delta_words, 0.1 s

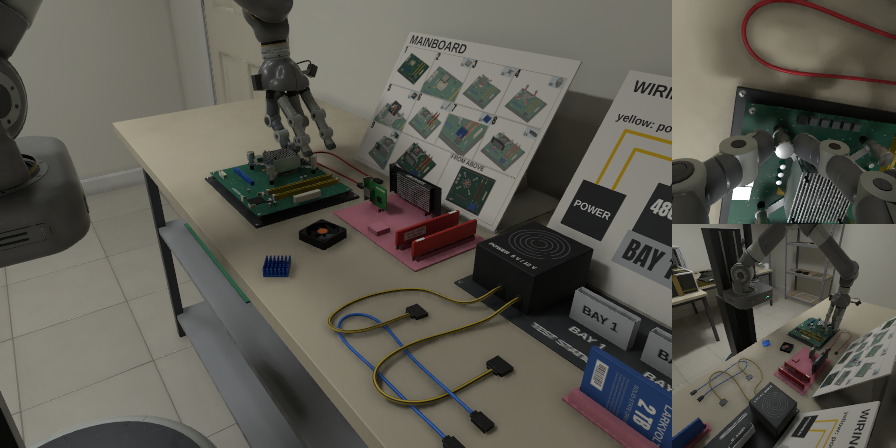R -107 375 1082, 11 99 -13, 65 -17 -74, 14, tips 0 -20 176, 30 98 175, 0 17 178, -30 97 175. Camera 434, -1 47 88, 100 2 0

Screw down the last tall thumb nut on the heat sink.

R near 1 ccw 27 open 6t500496500i500500500m500502500r500501500
